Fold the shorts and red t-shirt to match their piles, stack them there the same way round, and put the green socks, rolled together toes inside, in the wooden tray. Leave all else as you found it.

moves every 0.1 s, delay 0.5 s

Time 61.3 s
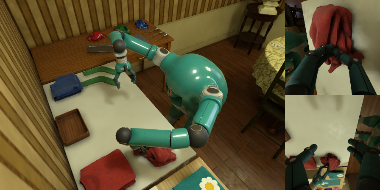C545 R470686461509599485586500551080t500451645i512548646m488548647e455653539 L502724377545585528427553456000t500509647i512496647m488494648e549663352

hold
hold
hold
hold
L501501500
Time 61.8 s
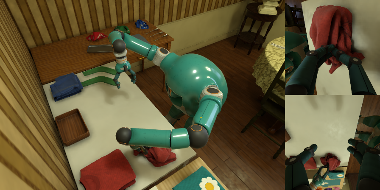C545 R470686461509599485586500551080t500451645i512548646m488548647e455653539 L502724377545585528427553456000t500507646i512499646m488494648e549664352

hold
L500500500
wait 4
L499500500500500499500t500471481m500526485
L498499499501500498500t500481487i500511492m500516490
L498499499502500498500t500502497i500492499m500496497
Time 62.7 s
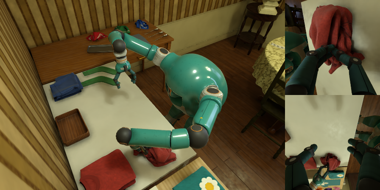C545 R470686461509599485586500551080t500451645i512548646m488548647e455653539 L502724377545585528427553456000t500507646i512499646m488494648e549664352

L498498499502500498500t500517500i500478501m500482499
L498498499501500498500t500520501i500476502m500480500
L497499498501500498500t500518501i500481501m500482500
L498499498501500497500t500508500i500492500m500492500
L498499499501500497500t500502500m500498500
L498499499502500498500
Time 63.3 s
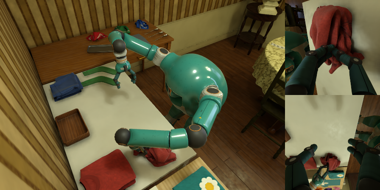C545 R470686461509599485586500551080t500451645i512548646m488548647e455653539 L501724377547583529429556457000t500508644i512495645m488492646e547664353

L498499499502500498500m500501500
L497499499501500498500
L497498499501500498500
L498498499501500498500e495498504
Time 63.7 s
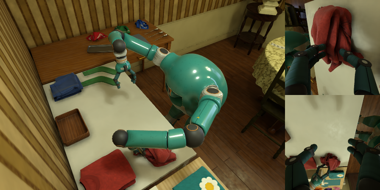C545 R470686461509599485586500551080t500451645i512548646m488548647e455653539 L500723377551581530431559458036t500527645i512475646m488474646e545665354

L498499499501500498500e493497505
Le495499503
hold
hold
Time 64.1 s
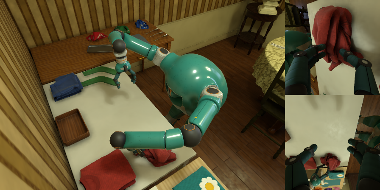C545 R470686461509599485586500551080t500451645i512548646m488548647e455653539 L499722376553578532433562459035t500527645i512475646m488475646e542666355

hold
hold
hold
L502503501
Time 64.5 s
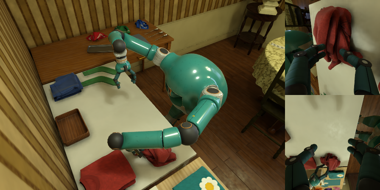C545 R470686461509599485586500551080t500451645i512548646m488548647e455653539 L498722376555577533434564460035t500527645i512475646m488475646e541666357

L504507502
L506507503
L508504505
L509502506
L508501505
L505500503
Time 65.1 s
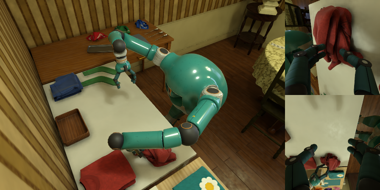C545 R470686461509599485586500551080t500451645i512548646m488548647e455653539 L499723376555577533434564460035t500527645i512475646m488475646e542666356

L502500501
hold
hold
hold
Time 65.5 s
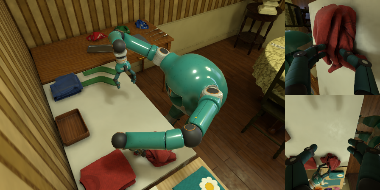C545 R470686461509599485586500551080t500451645i512548646m488548647e455653539 L503725378555577533434564460035t500527645i512475646m488475646e545666354

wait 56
Lt500496500i500505500m500505500
hold
Lt500496500
Lt500496500i500505500m500505500
Lt500496500i500505500m500505500
Lt500496500m500505500
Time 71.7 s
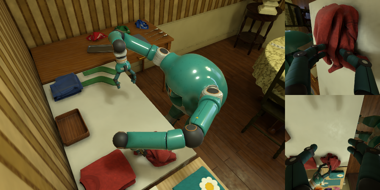C545 R470686461509599485586500551080t500451645i512548646m488548647e455653539 L503725379555577533434564460034t500526645i512475646m488475646e545666354

Lt500496500i500505500m500505500
Lt500496500i500505500m500505500
Lt500496500i500505500m500505500
Lt500496500i500505500m500505500
Lt500495500i500505500m500505500
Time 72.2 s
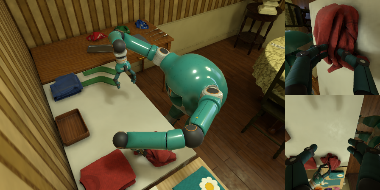C545 R470686461509599485586500551080t500451645i512548646m488548647e455653539 L503725379555577533434564460021t500520645i512482646m488482646e545666354

Lt500495500i500505500m500505500
Lt500495500i500505500m500505500
Lt500495500i500505500m500506500
Lt500495500i500505500m500506500
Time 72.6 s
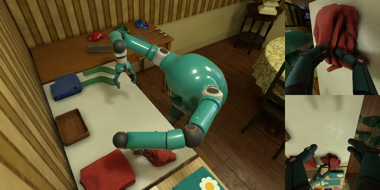C545 R470686461509599485586500551080t500451645i512548646m488548647e455653539 L503725379555577533434564460011t500516645i512487647m488488647e545666354

Lt500494499i500506499m500507499
Lt500496498m500506498
Lt500484492i500512494m500514493
Lt500474485i500519490m500522488
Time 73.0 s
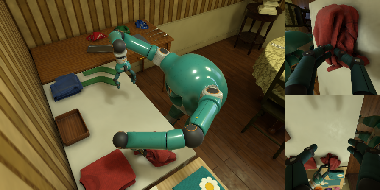C545 R470686461509599485586500551080t500451645i512548646m488548647e455653539 L503725379555577533434564460002t500511646i512493647m488492648e545666354

Lt500468480i500523486m500527484
hold
L500501500
hold
hold
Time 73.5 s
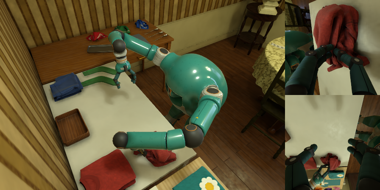C545 R470686461509599485586500551080t500451645i512548646m488548647e455653539 L503725379555577533434564460000t500510646i512497647m488494648e545666354

hold
hold
hold
L501501501
hold
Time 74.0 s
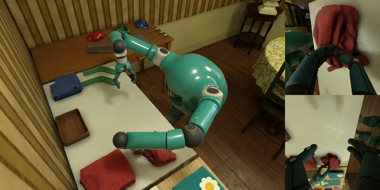C545 R470686461509599485586500551080t500451645i512548646m488548647e455653539 L503725379555577533434564460000t500508645i512497646m488494648e545666354

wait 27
L498497496
L495493493
L492488491
L491484491
L492482493e492489508
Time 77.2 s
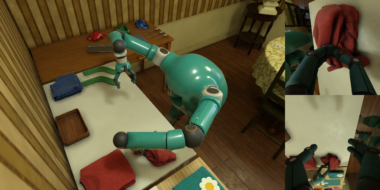C545 R470686461509599485586500551080t500451645i512548646m488548647e455653539 L504725379555577533434564460000t500508645i512497646m488494648e545666354

L493480495e494483510
L495478497497501504500
L497478498495501509500
L498477498494500511500
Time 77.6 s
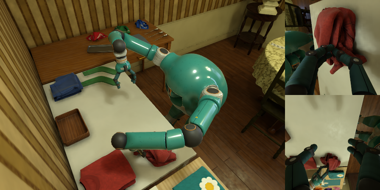C545 R470686461509599485586500551080t500451645i512548646m488548647e455653539 L501721376555577533434564460000t500508645i512497646m488494648e543665355

L498478499494499509500
L497478500494500508500m500526485
L497477501495500508500
L499477501496500508500
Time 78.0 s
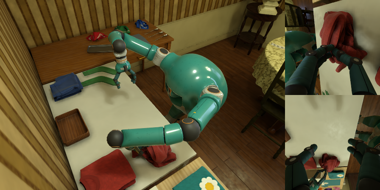C545 R470686461509599485586500551080t500451645i512548646m488548647e455653539 L498713374552580531431560459000t500508645i512497646m488494648e544657357

L499479501496500507500
L499483501496500506500
L499487502497500504500
L500493501499500502500
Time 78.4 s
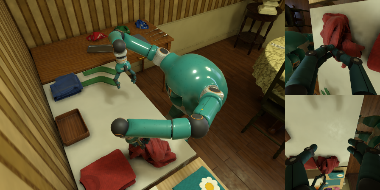C545 R470686461509599485586500551080t500451645i512548646m488548647e455653539 L497703373540589523424546454000t500508645i512497646m488495648e550650357

hold
hold
hold
hold
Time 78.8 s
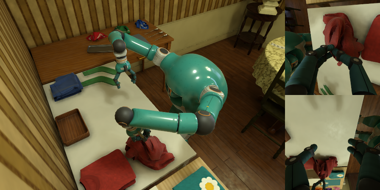C545 R470686461509599485586500551080t500451645i512548646m488548647e455653539 L496695374530594518420535452000t500507645i512497646m488495648e553646357

hold
hold
hold
hold
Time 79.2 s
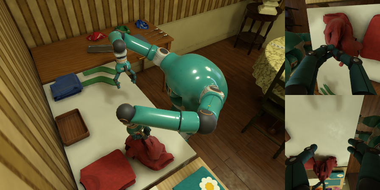C545 R470686461509599485586500551080t500451645i512548646m488548647e455653539 L496694374529594518419534452000t500507645i512497646m488495648e554646357

hold
hold
hold
hold
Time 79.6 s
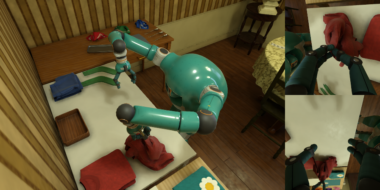C545 R470686461509599485586500551080t500451645i512548646m488548647e455653539 L496694374529594518419534452000t500507645i512497646m488495648e554646357

hold
hold
hold
hold
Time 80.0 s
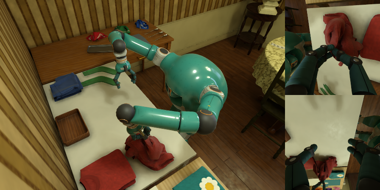C545 R470686461509599485586500551080t500451645i512548646m488548647e455653539 L496694374529594518419534452000t500507645i512497646m488495648e554646357

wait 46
R497498506498500499500t500494500i500506500m500506500e503499510 L501492501499500504500
R494496513497500498500t500486500i500514500m500514500e506499521 L502483502499499508500
R493494520495500497500t500486500i500514500m500514500e508503529 L502475504498499512500
R492494522495500497500t500490500 L502471505497499514500
R491494522494500497500t500496500 L502469506497499515500e525486499
R491495520494500496500 L501469506498499515500
R492495517494500496500 L500468508498499515500
R493495514494500496500 L500468509498499515500
